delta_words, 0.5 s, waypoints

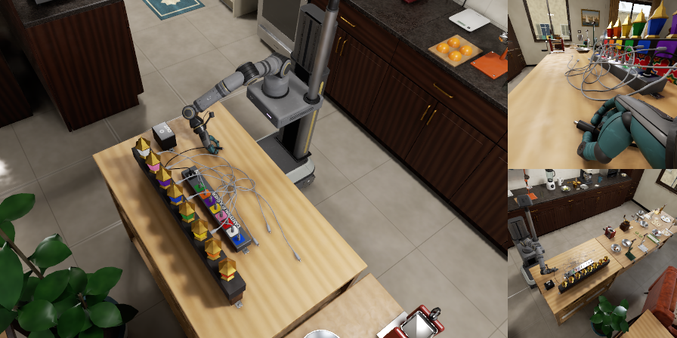R -87 1445 1194, 68 73 2, -4 6 -100, 8, tips 15 24 91, 15 54 91, 5 37 63. Base. Camera 1444, 4 80 60, 100 -5 0

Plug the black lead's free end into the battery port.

R down 2 away 1 tipaway 0 close 2t500498499i501491500m500500500
